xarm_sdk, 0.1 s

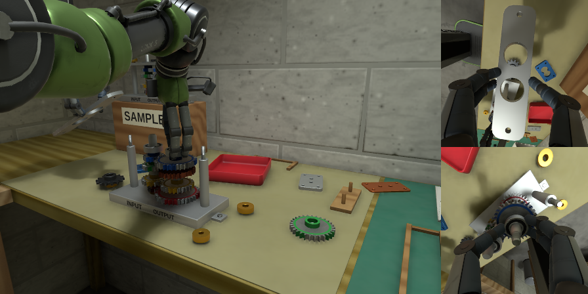R 432 -87 128, 0 0 -100, -55 -83 0, 30, tips 0 -23 144, 12 24 146, -12 25 146. L 432 175 189, -2 -4 -100, 98 17 -3, 47, tips 0 31 144, 12 -30 146, -12 -35 147. Base. Camera -14 -484 286, 81 53 -26, 54 -84 -2
right.set_servo_cartesian([432.0, -87.2, 127.7, 179.8, -0.2, -33.6])
right.set_gripper_position(203)
right.move_thumb(0.0, -23.0, 143.9)
right.move_index(11.5, 23.9, 146.2)
right.move_middle(-11.5, 24.6, 146.3)
left.set_servo_cartesian([432.0, 175.3, 189.5, -178.5, 2.1, 100.1])
left.set_gripper_position(316)
left.move_thumb(0.0, 31.4, 144.3)
left.move_index(11.5, -30.2, 146.2)
left.move_middle(-11.5, -35.0, 146.7)
base.move(0.0, 0.0, 0.0)

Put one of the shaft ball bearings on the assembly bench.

right.set_servo_cartesian([431.8, -87.7, 137.1, 179.9, -0.2, -33.6])
right.set_gripper_position(103)
right.move_thumb(0.0, 0.6, 134.6)
right.move_index(11.5, 3.0, 139.1)
right.move_middle(-11.5, 1.7, 138.3)
left.set_servo_cartesian([432.0, 175.3, 190.0, -178.5, 2.1, 99.9])
left.set_gripper_position(213)
left.move_thumb(0.0, 5.4, 136.3)
left.move_index(11.5, -12.2, 141.2)
left.move_middle(-11.5, -8.0, 138.7)
base.move(0.2, 0.2, 0.0)
